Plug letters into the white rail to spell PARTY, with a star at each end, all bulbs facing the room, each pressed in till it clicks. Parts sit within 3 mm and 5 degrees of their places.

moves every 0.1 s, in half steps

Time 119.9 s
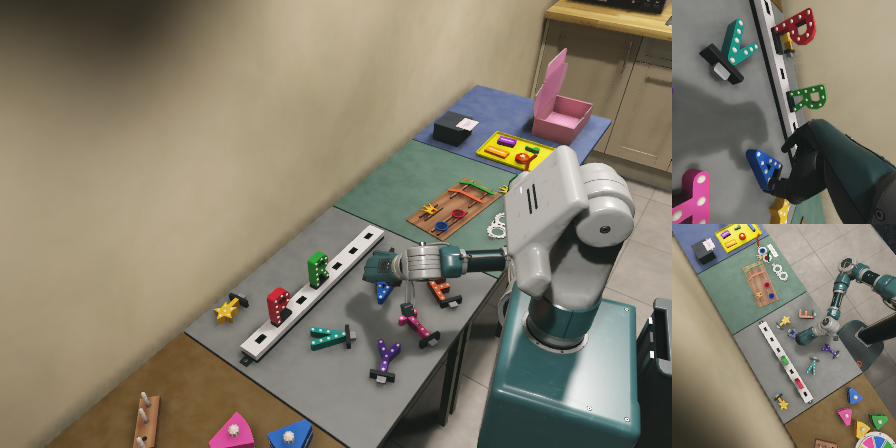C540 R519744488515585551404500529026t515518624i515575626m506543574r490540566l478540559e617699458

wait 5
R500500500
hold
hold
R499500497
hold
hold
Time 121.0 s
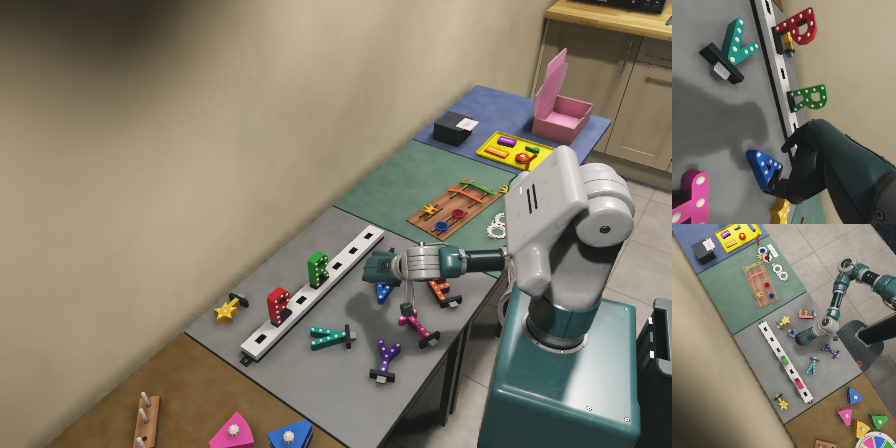C540 R519744488515585551404500528026t515518624i515575626m506543574r490540566l478540559e617699459

R501510498
R499522497
R499530497500502500500e498510493
R500530496
R501526498
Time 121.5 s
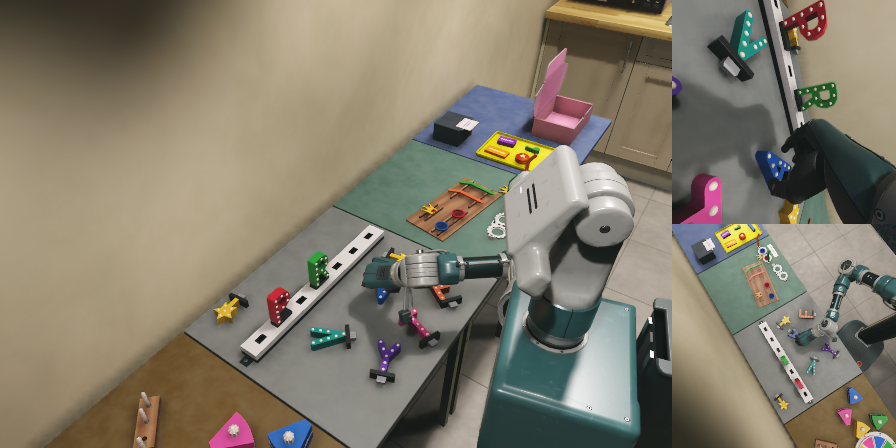C540 R519750488516585550404501529026t515518624i515575626m506543574r490540566l478540559e616701457

R501522498t500503500i500497500
R499518497t500505500i500494500
R499516497t500505500
Rt500505500i500494500
R501502498t500504500i500494500
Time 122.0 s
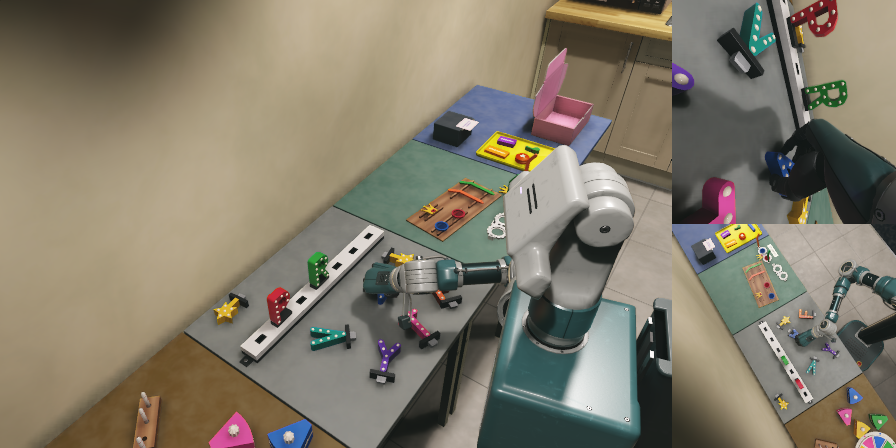C540 R519754488516585550404501529017t515524625i515568626m506543574r490540566l478540559e616703455

Rt500504500i500494500
Rt500505500i500494500
Rt500505500i500498500
Rt500503499i500495498
Rt500507498i501491497m500500498r500500498l501500498
Rt501510497i502488496m500500497r500500497
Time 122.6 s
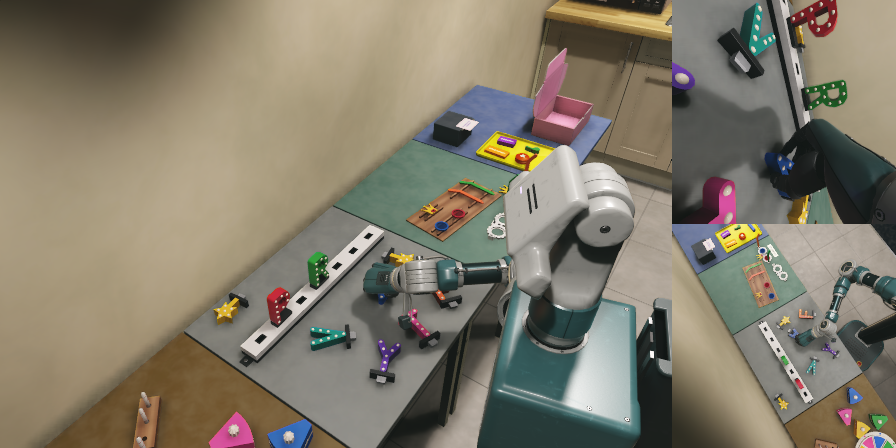C540 R519754488516585550404501529012t515526625i515564625m506544574r490540565l479540559e616703455

Rt501511497m500500497l501500497
Rt501511497m500500497r500500497
Rt501512497i501489497m500500497r500500497l500500498
R497488497499504502500m500500497l500500498
R493474497496508505500m500500497r499500497l500500498
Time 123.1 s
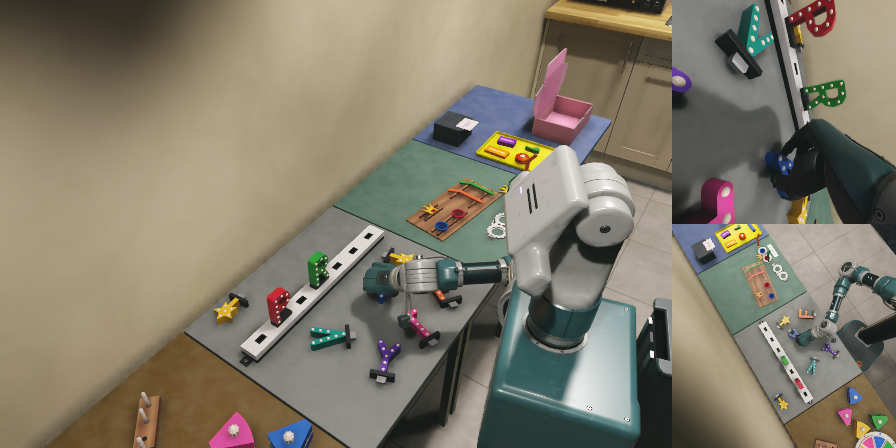C540 R518753488516585550405500531011t515527624i515563625m506544568r491540560l479540555e616703455

R486464497493516508500m500500497l500501498
R482468497487524510500m500500497r500501497l500501498
R476474495486530514500
R474478494485532518500m500500497l500501498
R476480495486532518500m500501498r500501499
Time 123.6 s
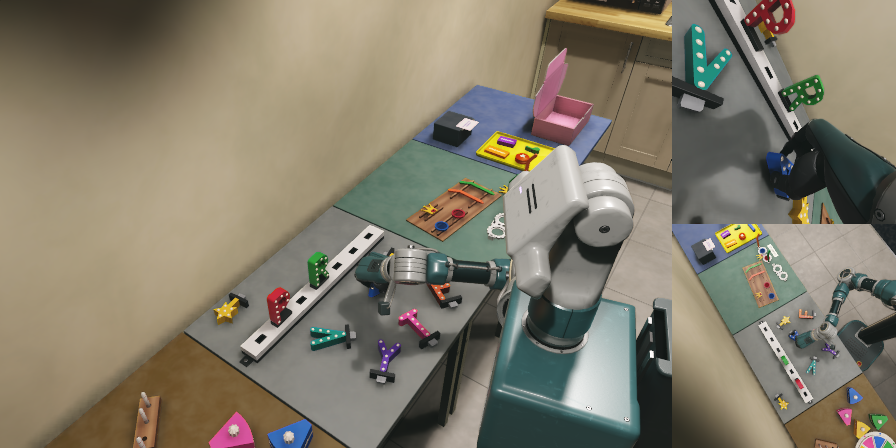C540 R513746487515592536415494552012t515527624i515563625m506544564r490541557l478541552e610710453

R476480495488534519500
R477480493491534518500
R477480493492532521500r499501499
R477482493494532521500e466530478
R479482494494532521500
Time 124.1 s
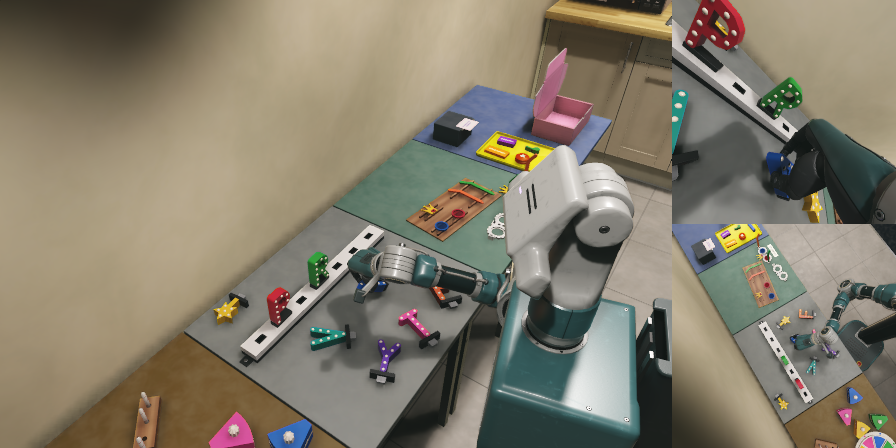C540 R507742485507597525435486575012t515527624i515563625m506545563r490542556l478542551e600720447

R477482493494534521500
R476482495494534521500
R474482494494532521500
R474482494493530523500
R474484494493530525500
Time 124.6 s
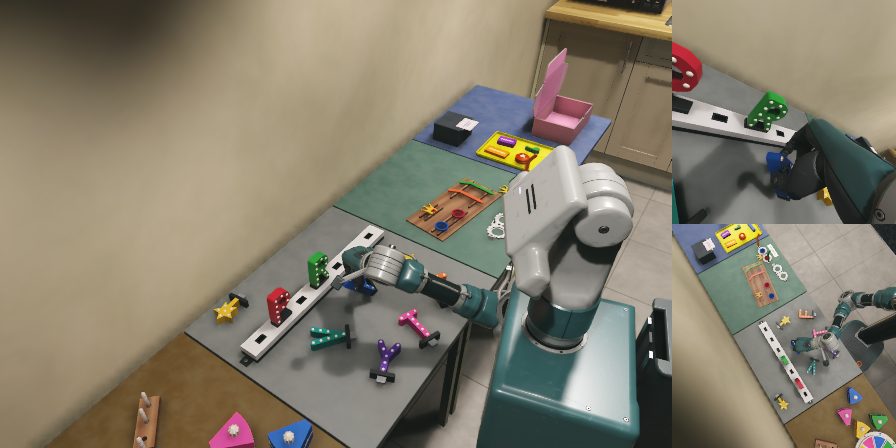C540 R500739484494598518462481591012t515527624i515563625m506545563r490542556l478542551e589727440

R474484494493530525500
R474484494493530525500
R472482494495530524500
R472484494497530525500
R472484494499530525500e461512472
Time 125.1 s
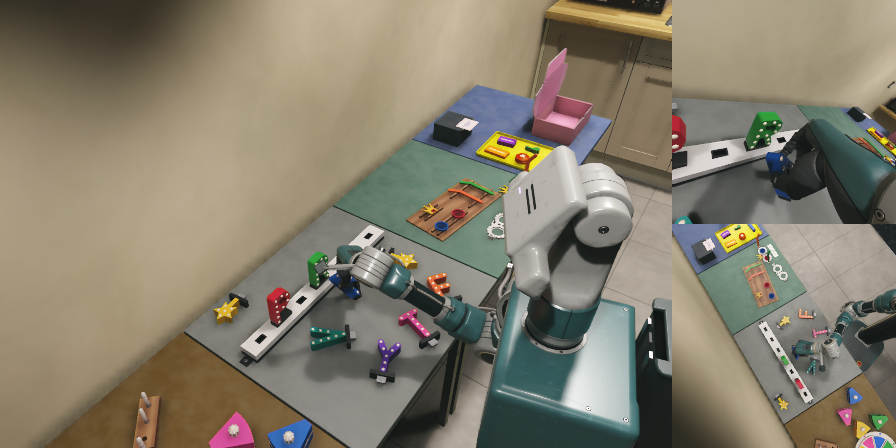C540 R492735483478596516492481598012t515527624i515563625m506545563r490542556l478542551e577732431

R472486494498530527500e463510473
R472484494498528527500
R473486492498528527500
R475486493497528529500e466506472
R475488493497526529500e478500491
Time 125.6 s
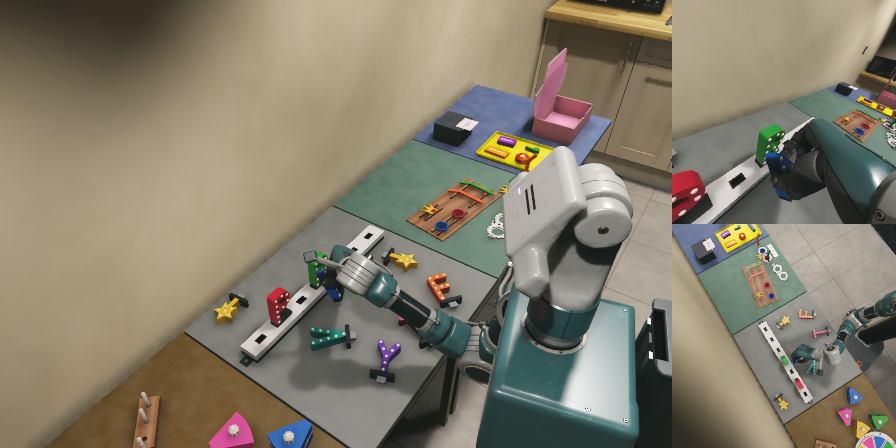C540 R484732482460589522521485597012t515527624i515563625m506545563r490542556l478542551e568734423

R477488493497524531500e486498503
R476490495497524531500e492496510
R475490493499524532500e492498505
R475490493500524532500e494496510
R474490490502522533500e490500498
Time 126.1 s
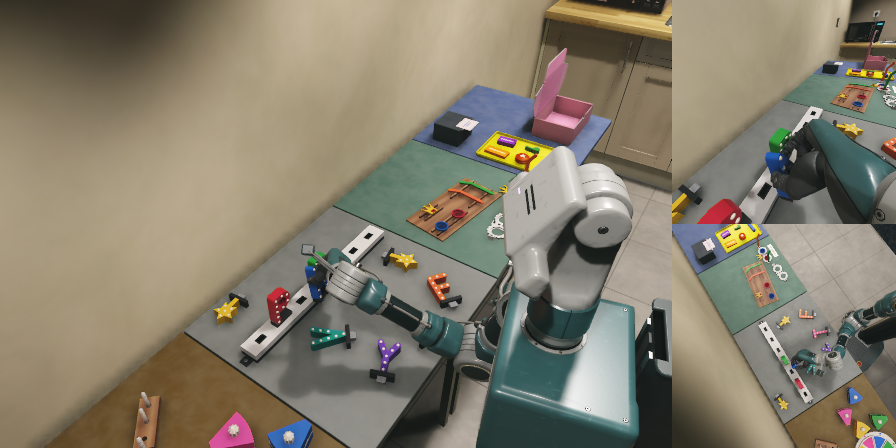C540 R477729481443576532544495590012t515527624i515563625m506545563r490542556l478542551e565734425

R475490493505522532500e488500493
R476492491507520531500e488500498
R477494493509518527500e491498501
R481498495508516524500e490498503
R485504494506512517500e495496507
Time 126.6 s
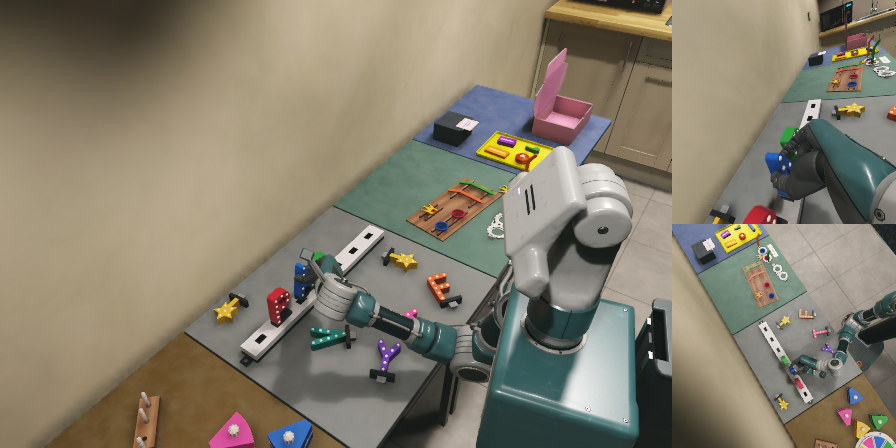C540 R471728480433558546558502581012t515527624i515563625m506545563r490542556l478542551e562734424

R490512494506508513500e502496511
R495512496503506508500e503496510
R497510497
hold
hold
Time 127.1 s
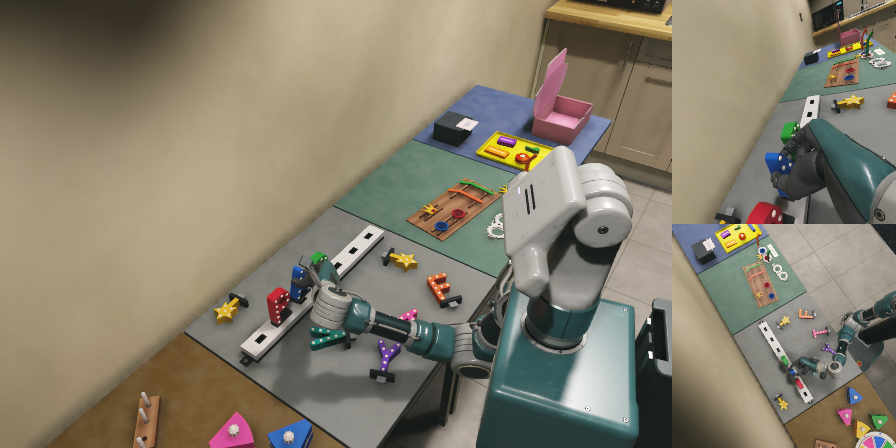C540 R469730480432554550561503579012t515527624i515563625m506545563r490542556l478542551e563733425

hold
hold
R501498498502500501500
hold
hold
hold
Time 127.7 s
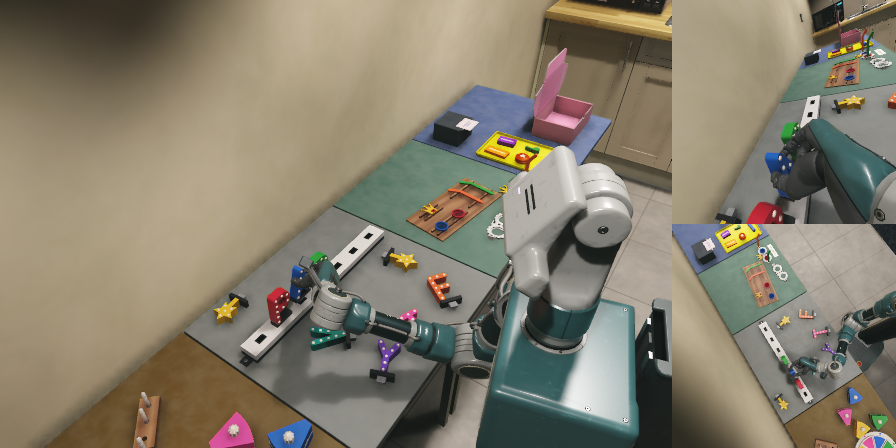C540 R469730480432554550561503579012t515527624i515563625m506545563r490542556l478542551e563733425

R501500498501502498500
R501502498503504499500
R501504498
R501508498
R501512498
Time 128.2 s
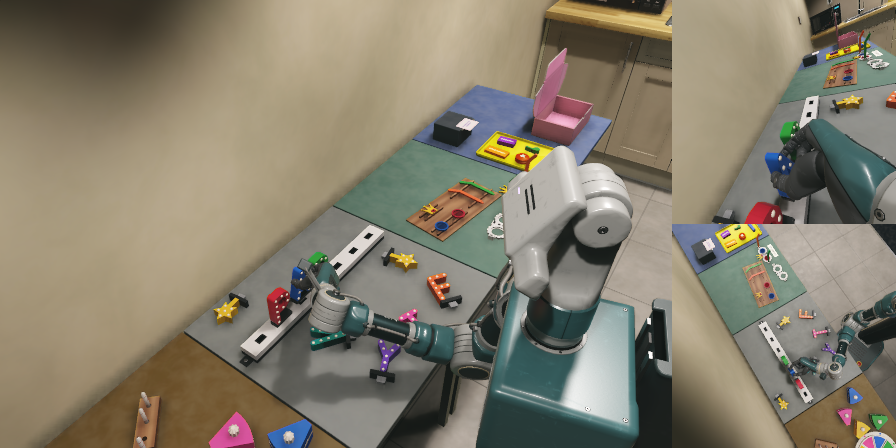C540 R469731480434554552562501578012t515527624i515563625m506545563r490542556l478542551e562733425

R501514498
R501514496
R501512496
hold
hold
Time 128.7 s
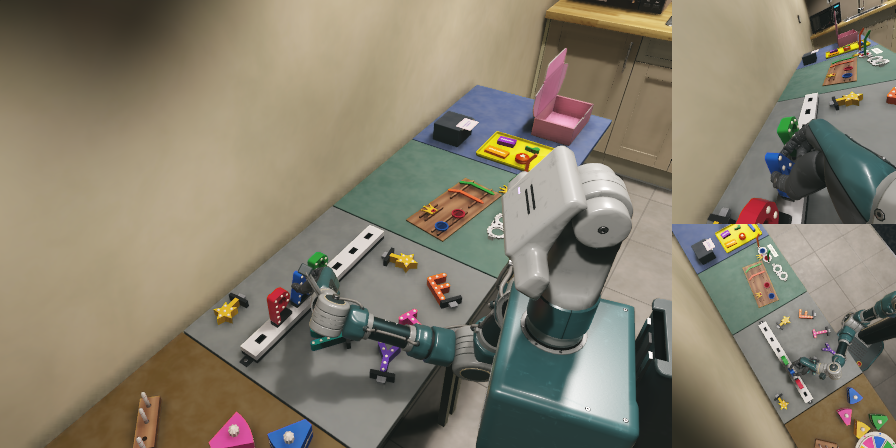C540 R469734480434554552562501578012t515527624i515563625m506545563r490542556l478542551e563734424

R501498498
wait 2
Rt500506499i501494499
Rt501500500i500499500
Rt500499500i500501500
Rt500498500i500501500
Rt500498500i500502500
Rt500497500i500503500
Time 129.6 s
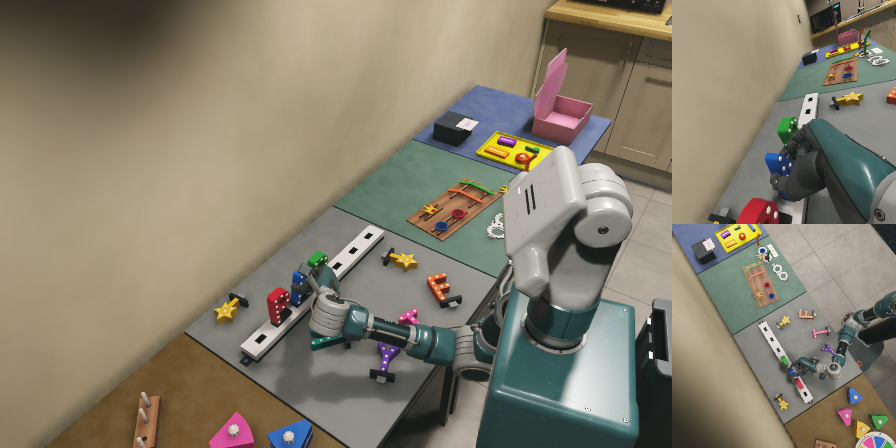C540 R469734480433554552562501578015t515525624i515565626m506545563r490542556l478542551e563734424

Rt500494500i500508500m500498503r500500503l500499503
Rt500496500m500498504r500499504
Rm500498507r501497504l501498506
Rm500500506r500499505
Rm500501506l500500503
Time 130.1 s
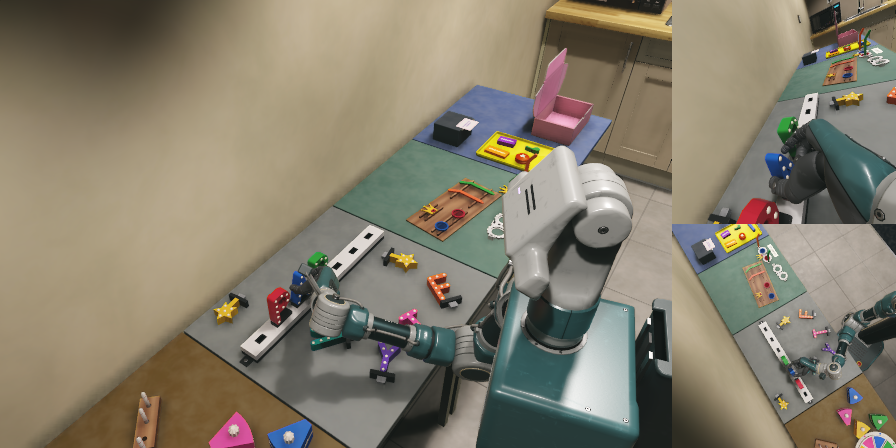C540 R469734480433554552562502578023t515520624i515573626m506542570r490540561l479539557e563733424

Rr500501503l500500502
Rr500500502
R503498497m500500501r500500502
R507498494l501500501
R510500491r500500501
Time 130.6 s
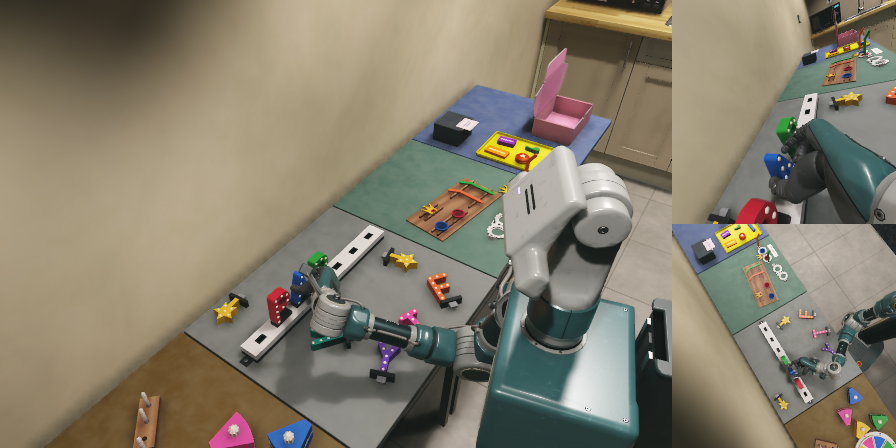C540 R470734480433554552562502578024t515520624i515574626m506543574r490541565l479539559e563734424

R517500485
R526498478
R532488474499496497500t500505500i500495500e530504499
R531478475498488495500i500494499e535502509
R529474481495478492500t500502500i500497500e541498520
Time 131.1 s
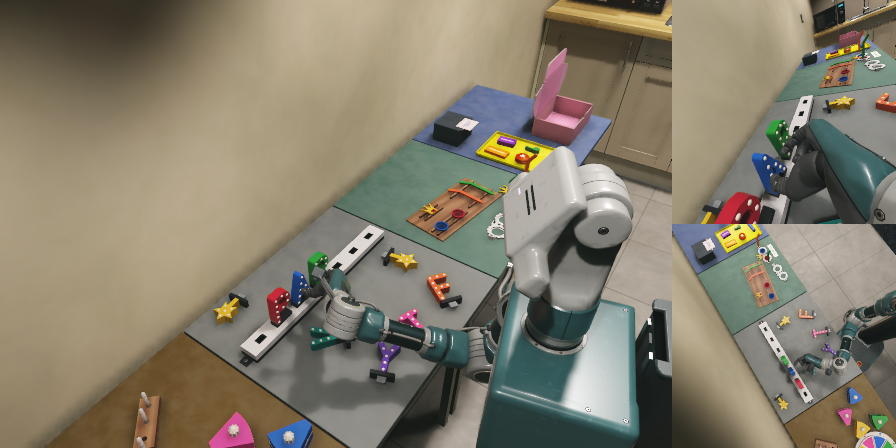C540 R476732475432556548558501581017t515524624i515569625m506543574r490541566l479539559e570735423

R527480485492472488500t500501500i500497500e548494527
R527486485491466486500t501505499i501493499m500500499r500500499l500500499e552488533
R525488484491464484500t500501500i500500499m500500501r500500501l500499500e552484537
R525490484491462484500i499502500e551482541
R524490483492464482500l500500501e548478542
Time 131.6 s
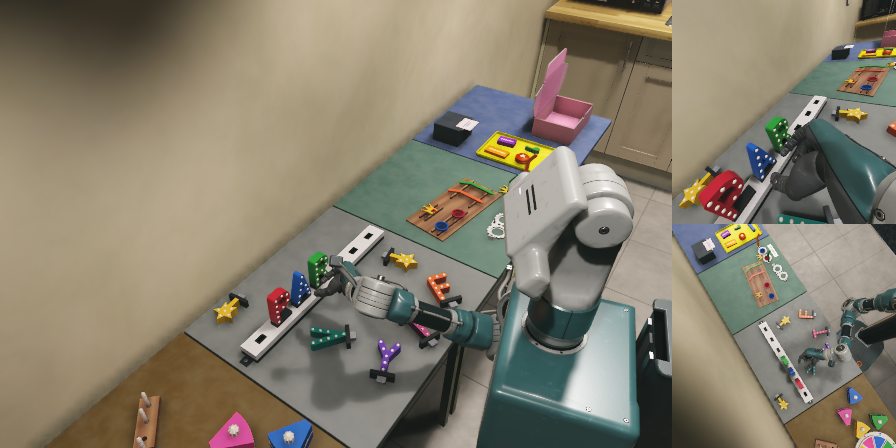C540 R483729471430568521531503595015t515525624i515568625m507543575r490541566l479539559e582732431

R524492483494464483500e547474544
R523492485496464483500
R524496483496462483500
R524498483497462486500
R525502480497460486500
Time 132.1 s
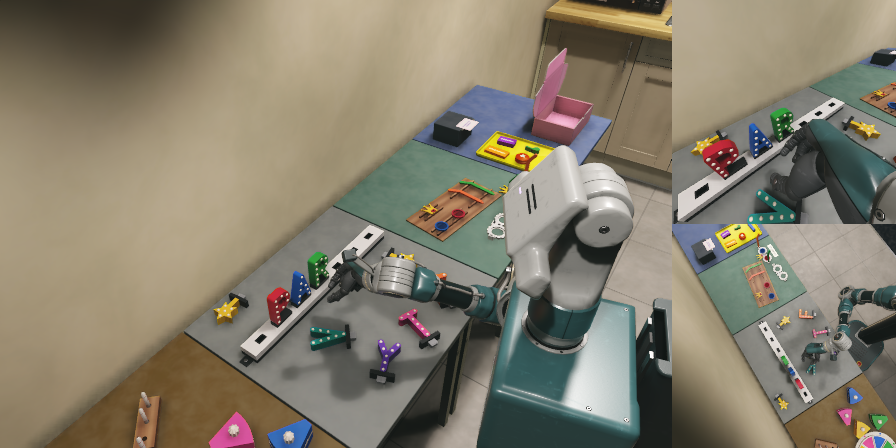C540 R489728466437577497500504600016t515525624i515569625m507543575r490541566l479539560e594725442

R525504480498460489500
R523506479499460491500
R523510479499460491500
R524512477499460491500e554444538
R524512477499460491500
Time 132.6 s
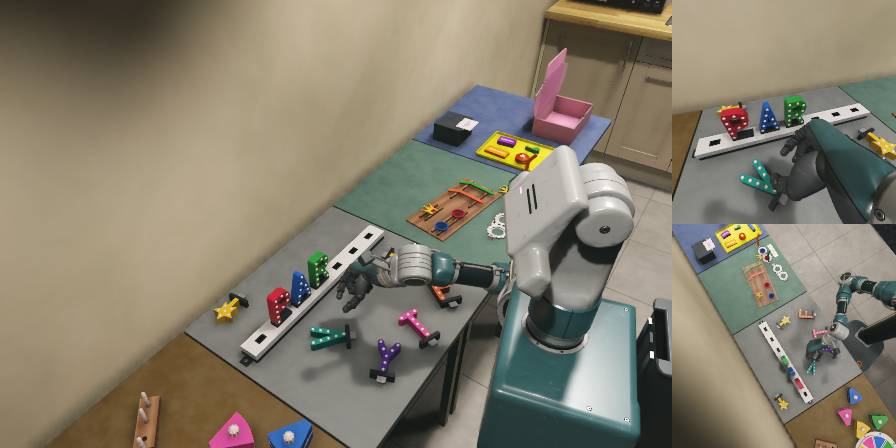C540 R494731461448582477469506595016t515525624i515569625m507543575r490541566l479539560e607713451

R524512477499460491500
R524512477499460491500
R525512475500460494500
R526514471502460494500
R527514468503460497500
